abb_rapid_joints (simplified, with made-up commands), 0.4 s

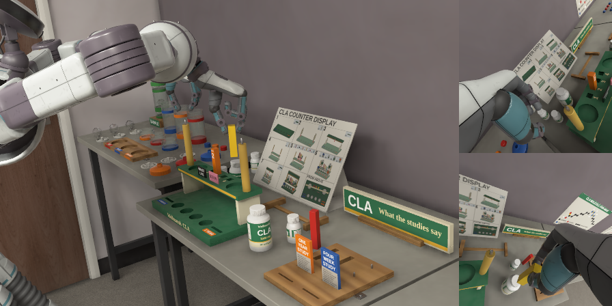R joints 140 53 -109 125 68 -83 92, 652 -191 359, 0 -1 -100, 95 -31 0, 4, tips 21 40 153, 24 74 154, 9 55 78. L joints 142 78 -113 125 77 -60 37, 622 330 332, 0 0 -100, -97 25 0, 26, tips 22 -35 153, 34 -81 155, 9 -81 154. Torso joints 481. Base. Camera 269 -1640 744, 24 93 -29, 96 -28 -10
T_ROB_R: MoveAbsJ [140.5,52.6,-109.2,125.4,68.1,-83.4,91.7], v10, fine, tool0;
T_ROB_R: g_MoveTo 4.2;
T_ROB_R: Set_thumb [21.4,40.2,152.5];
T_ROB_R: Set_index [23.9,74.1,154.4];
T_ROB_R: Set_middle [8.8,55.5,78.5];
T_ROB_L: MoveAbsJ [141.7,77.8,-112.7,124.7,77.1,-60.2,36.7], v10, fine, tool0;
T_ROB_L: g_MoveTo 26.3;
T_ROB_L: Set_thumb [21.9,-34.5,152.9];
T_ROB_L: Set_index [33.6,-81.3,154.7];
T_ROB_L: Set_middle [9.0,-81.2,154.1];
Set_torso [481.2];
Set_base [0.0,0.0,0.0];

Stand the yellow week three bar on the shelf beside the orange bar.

T_ROB_R: MoveAbsJ [140.5,43.5,-105.3,121.7,71.9,-79.0,86.1], v300, fine, tool0;
T_ROB_R: g_MoveTo 0.0;
T_ROB_R: Set_thumb [24.4,61.9,145.6];
T_ROB_R: Set_index [27.6,52.7,146.1];
T_ROB_R: Set_middle [8.8,55.6,78.5];
T_ROB_L: MoveAbsJ [141.7,77.8,-112.6,124.7,77.2,-60.2,36.6], v10, fine, tool0;
T_ROB_L: g_MoveTo 26.1;
T_ROB_L: Set_thumb [21.8,-34.7,152.9];
T_ROB_L: Set_middle [9.3,-80.9,153.7];
Set_base [0.1,-0.1,0.0];
